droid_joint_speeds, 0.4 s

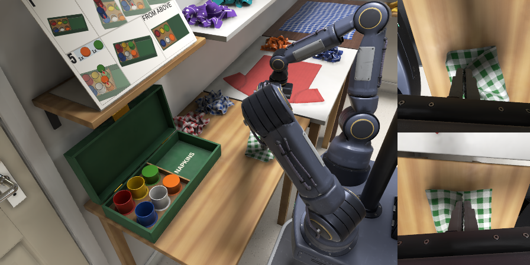R joints -14 9 -20 115 -20 57 -92, 372 -279 56, 0 0 -100, -99 -13 0, 2. L joints -22 38 32 104 -35 65 -29, 334 -53 53, 0 0 -100, 98 -22 0, 3. Torso joints 332. Base. Camera 93 744 802, 42 -65 -64, -87 -49 -8

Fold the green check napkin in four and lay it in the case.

[0.06, -0.03, -0.03, 0.22, -0.05, -0.20, -0.04, 0.96, -0.09, 0.01, -0.04, 0.22, -0.03, -0.20, 0.28, 0.95, 0.000, 0.000, 0.000, 0.000]
